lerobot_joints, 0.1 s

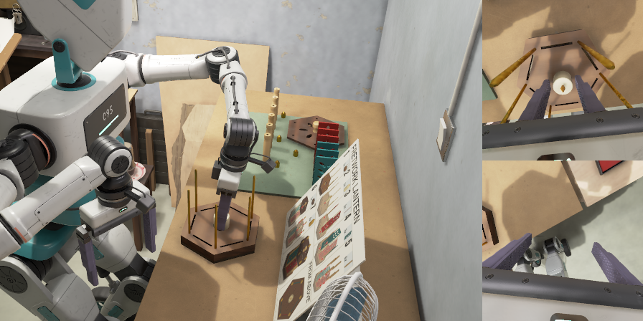R joints 100 73 -74 129 -72 107 -91, 319 -299 147, 0 0 -100, -50 -87 0, 128. L joints 101 10 -100 81 110 -85 77, 442 -2 59, -13 -2 -99, 13 -99 0, 52. Torso joints 264. Base. Camera 735 -1008 948, -20 80 -56, 96 27 4
{"right_j1.pos": 99.6, "right_j2.pos": 73.4, "right_j3.pos": -74.3, "right_j4.pos": 129.0, "right_j5.pos": -71.6, "right_j6.pos": 107.2, "right_j7.pos": -91.3, "right_grip.pos": 100, "left_j1.pos": 101.0, "left_j2.pos": 10.2, "left_j3.pos": -100.0, "left_j4.pos": 81.4, "left_j5.pos": 109.5, "left_j6.pos": -85.4, "left_j7.pos": 76.5, "left_grip.pos": 41, "t1.pos": 263.6, "forward.pos": 0.0, "left.pos": 0.0, "turn_left.pos": 0.0}

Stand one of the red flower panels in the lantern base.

{"right_j1.pos": 99.6, "right_j2.pos": 73.5, "right_j3.pos": -74.3, "right_j4.pos": 129.1, "right_j5.pos": -71.7, "right_j6.pos": 107.1, "right_j7.pos": -91.3, "right_grip.pos": 100, "left_j1.pos": 103.4, "left_j2.pos": 10.1, "left_j3.pos": -97.7, "left_j4.pos": 80.5, "left_j5.pos": 111.5, "left_j6.pos": -88.6, "left_j7.pos": 76.4, "left_grip.pos": 41, "t1.pos": 263.7, "forward.pos": 0.0, "left.pos": 0.0, "turn_left.pos": 0.0}
